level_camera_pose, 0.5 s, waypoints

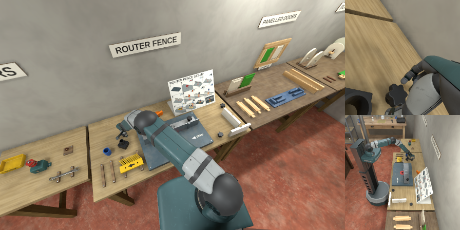R -373 893 536, 0 100 -1, -73 0 68, 37, tips 15 11 124, 15 83 125, 6 43 74. Base. Camera 925, 0 78 62, 100 0 0
R407723384500600499427500568037t500500500i500500500m500500500 B500500500

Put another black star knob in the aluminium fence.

R407723384500600500427500569019t501513500i500487500
